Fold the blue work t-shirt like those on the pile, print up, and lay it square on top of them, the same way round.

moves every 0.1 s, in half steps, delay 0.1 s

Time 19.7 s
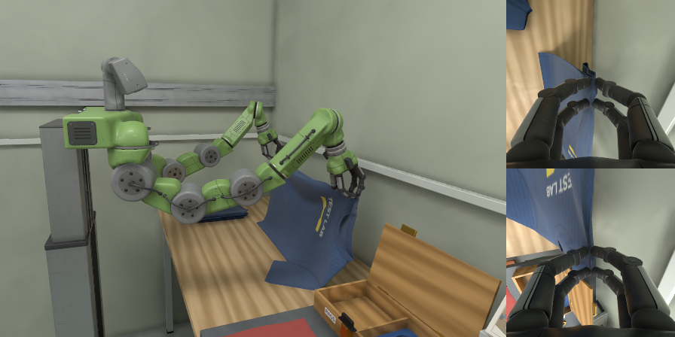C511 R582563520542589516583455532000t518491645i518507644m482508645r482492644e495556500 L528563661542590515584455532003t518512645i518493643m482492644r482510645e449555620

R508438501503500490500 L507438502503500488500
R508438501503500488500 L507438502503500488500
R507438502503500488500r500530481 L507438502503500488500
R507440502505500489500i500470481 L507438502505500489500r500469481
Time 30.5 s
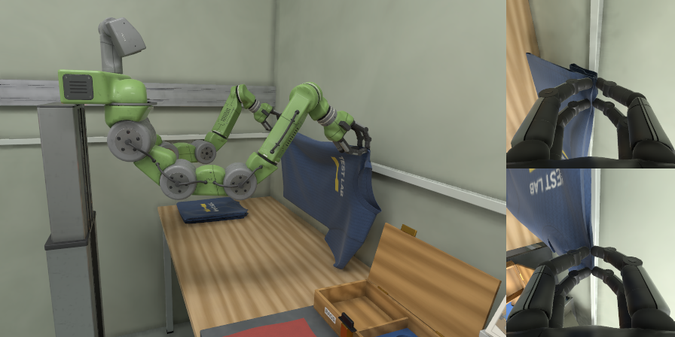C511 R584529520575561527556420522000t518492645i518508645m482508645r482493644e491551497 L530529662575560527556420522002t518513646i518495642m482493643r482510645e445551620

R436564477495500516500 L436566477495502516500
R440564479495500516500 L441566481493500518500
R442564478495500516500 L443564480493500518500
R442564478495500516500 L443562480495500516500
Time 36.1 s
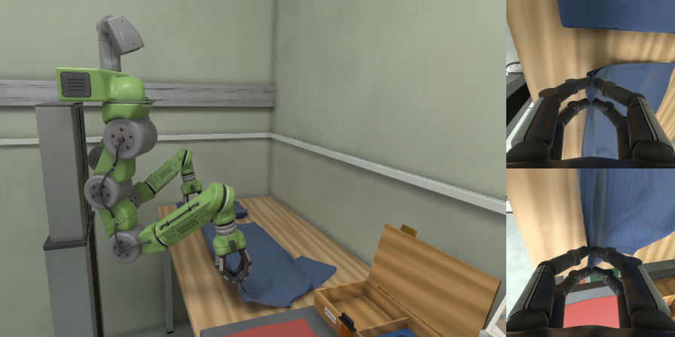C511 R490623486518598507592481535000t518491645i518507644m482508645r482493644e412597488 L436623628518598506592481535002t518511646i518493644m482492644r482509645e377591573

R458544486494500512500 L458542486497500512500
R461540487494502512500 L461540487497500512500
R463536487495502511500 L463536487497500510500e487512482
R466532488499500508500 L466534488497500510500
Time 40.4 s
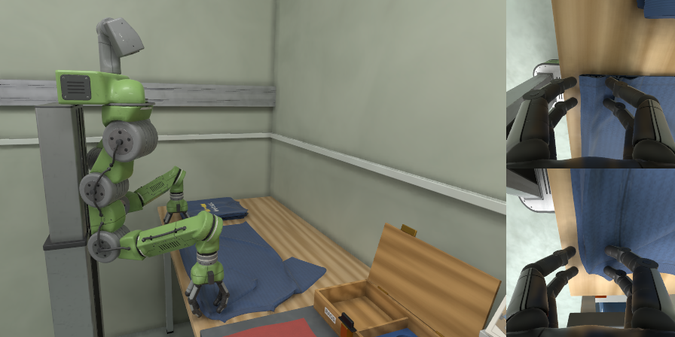C511 R470643479500600500593500536042t518471646i518529647m482529647r482471647e397599491 L417643621500600500593500536041t519529647i518471646m482471646r482529647e370594562

R500466500 L500468500e505502506
R501458502 L500460500
R502462503 L501462502
R504464502e509482499 L503464500e508500511
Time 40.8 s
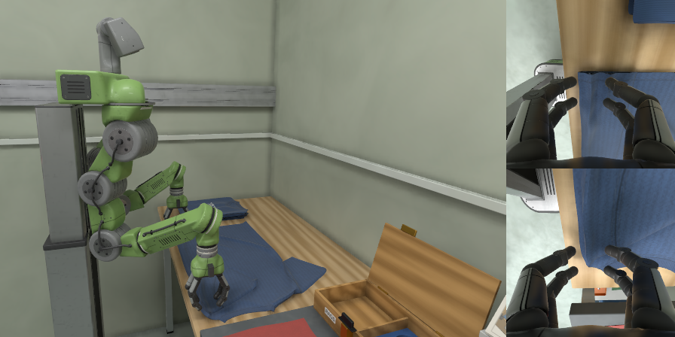C511 R471637479500600500593500536042t518471646i518529647m482529647r482471647e398598491 L417637621500600500593499536041t519529647i518471646m482471646r482529647e370594562

R507464502 L506464501
R513466508 L515466507
R526470516 L527470510
R547470527 L543470515
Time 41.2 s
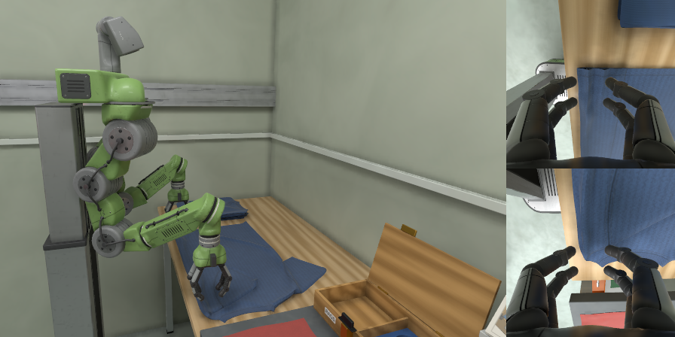C511 R473629480500600500593500535042t518471646i518529647m482529647r482471647e400594490 L419629622500600500593500536041t519529647i518471646m482471646r482529647e372593565

R564470537 L557470520
R577472548 L570472525
R582472551502500499500 L577472528
R585474552 L577474528
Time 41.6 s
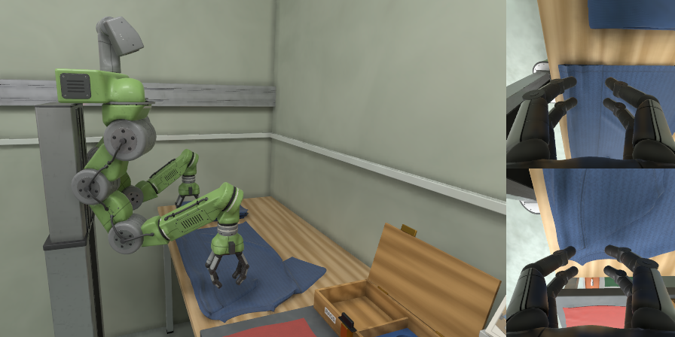C511 R486624489500600499593501536042t518471646i518529647m482529647r482471647e413590487 L431624626500600500593500536041t519529647i518471646m482471646r482529647e379590575

R582476551 L574476527
R578478549 L570478525
R574478547 L568478525
R573478549 L567480523
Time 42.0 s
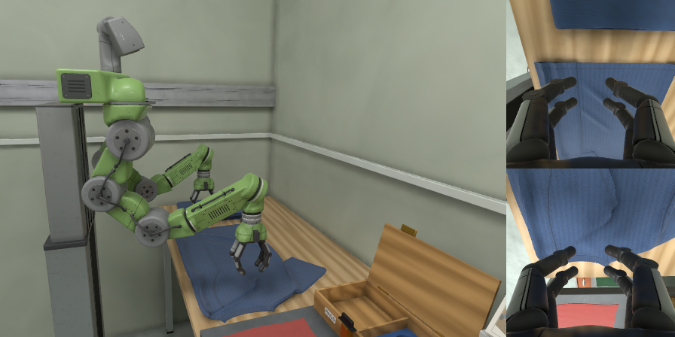C511 R503619499499600499593501536042t518471646i518529647m482529647r482471647e430585489 L447619632499600500593501536041t519529647i518471646m482471646r482529647e390585585

R571480550 L568480525
R571482550 L568482525
R572482551 L568482525
R573484553 L568482525
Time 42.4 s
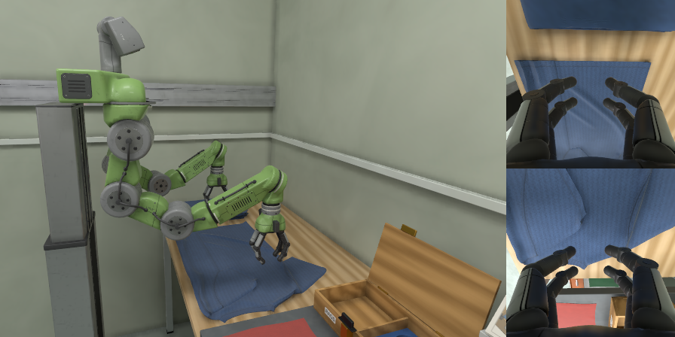C511 R518616510499600499593501536042t518471646i518529647m482529647r482471647e446581494 L461616638499600500593501536041t519529647i518471646m482471646r482529647e402581594

R576484553 L569484524
R576486553 L570484525
R576486553 L572486527
R576488556 L573488526
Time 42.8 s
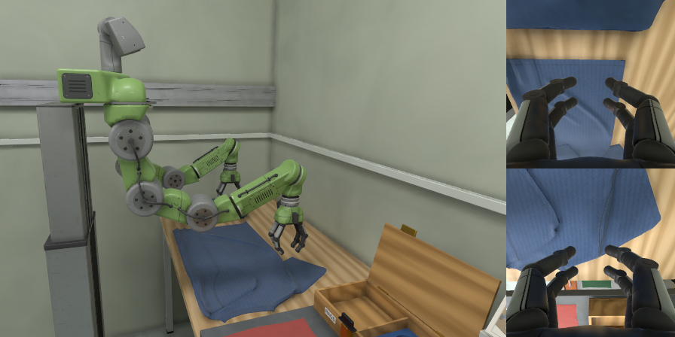C511 R534613522499600499593501536042t518471646i518529647m482529647r482471647e462577500 L476613643499600500593501536041t519529647i518471646m482471646r482529647e415577602

R572488554 L569490524
R546492536 L543492515
hold
hold
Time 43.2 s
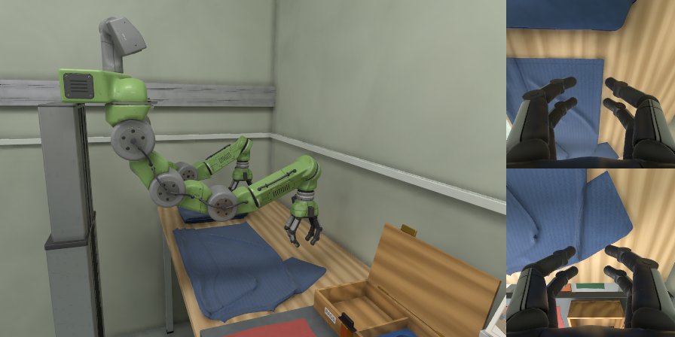C511 R546612531499600499593501536042t518471646i518529647m482529647r482471647e476571507 L488612648499600500593501536041t519529647i518471646m482471646r482529647e427574608

R494494495
hold
hold
B503500500
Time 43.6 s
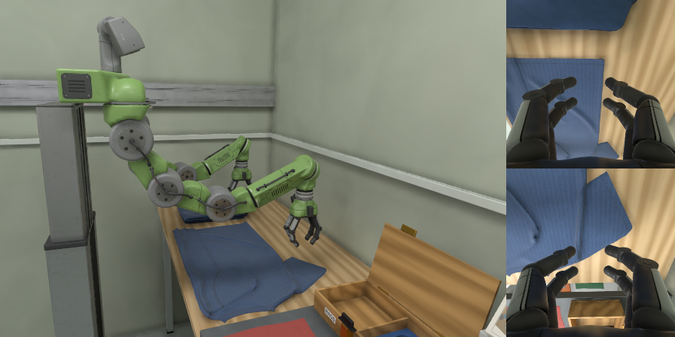C511 R545611531500600500593500536042t518471646i518529647m482529647r482471647e475572507 L488611647500600500593500536041t519529647i518471646m482471646r482529647e426574608

B513500500
B524500500
B529500500
B525500500
